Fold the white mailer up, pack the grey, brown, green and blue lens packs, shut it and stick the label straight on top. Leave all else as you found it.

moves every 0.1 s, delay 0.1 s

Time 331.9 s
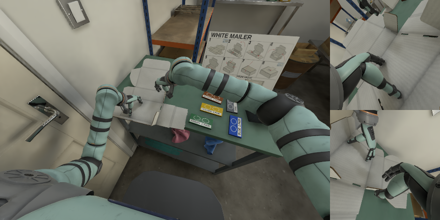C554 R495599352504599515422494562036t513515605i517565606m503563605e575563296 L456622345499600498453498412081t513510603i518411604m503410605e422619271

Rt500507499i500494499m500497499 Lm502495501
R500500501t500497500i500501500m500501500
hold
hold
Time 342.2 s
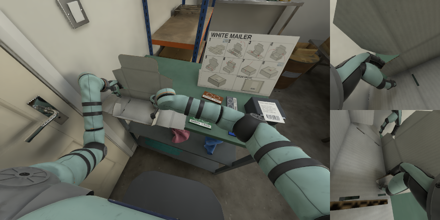C555 R484623347504599516440490579000t511533602i517542604m503544604e564580291 L431615367518598507499507400041t513488605i518434606m503435605e425615281

L504501477500500503500
L509502478500500504500
L513503479501500505500
L516503482502500505500i500502500
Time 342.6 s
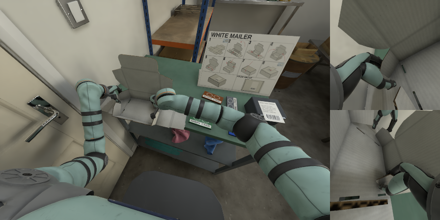C555 R484623347504599516440490579000t511533602i517542604m503544604e564580291 L433616357514599508499508400042t513488605i517433606m503434606e427619273

L519503486503500504500
L522502490504500503500i501503499e502506484
L524502493505500502500e495503486
L524502499506500501500t500499499i501502499e499503490
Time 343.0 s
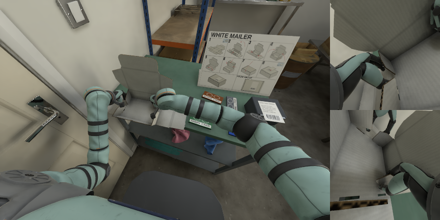C555 R484623347504599516440490579000t511533602i517542604m503544604e564580291 L441617351507599514499514401041t513487605i517434605m503434606e429623266

L524501504506500501500e504502495
L522501510505500501500e501500502
L518501513504501500500e500498507
L510500509i500499501e501499505
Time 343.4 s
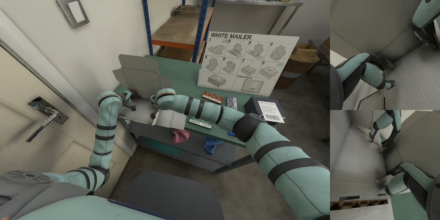C554 R484623347504599516440490579000t511533602i517542604m503544604e564580291 L452618352505597522499522403039t513486604i518436604m503434606e430623264

L502496503e501500503
L496479497500501500500i499499501e495496509
L491463493500504501500e492493517
L488468495500513503500i500499500
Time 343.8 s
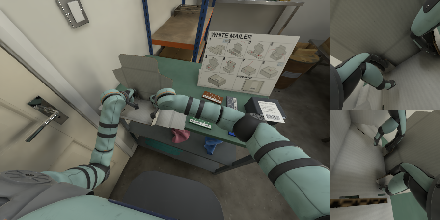C555 R484623347504599516440490579000t511533602i517542604m503544604e564580291 L454614354505597524498524403039t513486604i518435605m503435606e429622267

L489483500500521504500
L490491503499525505500
L491495504499526505500
L492498504500526505500
